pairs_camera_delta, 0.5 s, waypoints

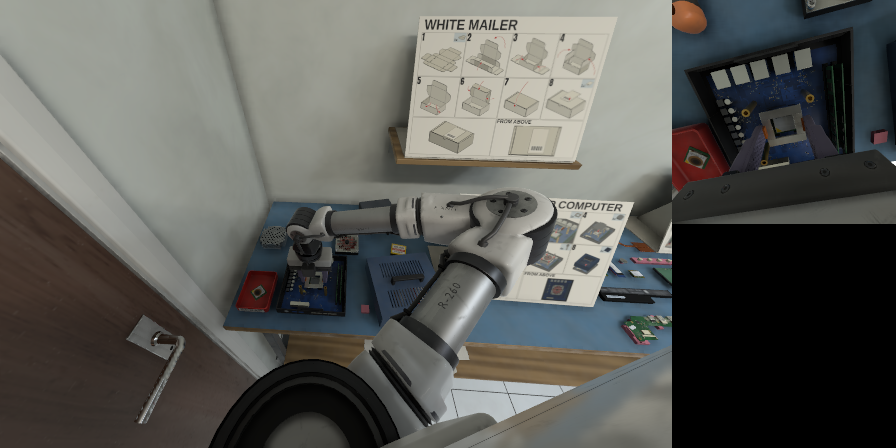R -64 158 660, 3 69 72, 100 2 -6, 53. Base. Head -16 45. Camera 621, 0 -71 -71

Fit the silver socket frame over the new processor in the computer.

position x=-1 y=+10 z=+7 rotation rx=+1.0 ry=+0.7 rz=-0.8 grip=-10 | head pan=+0.1 tilt=+0.0
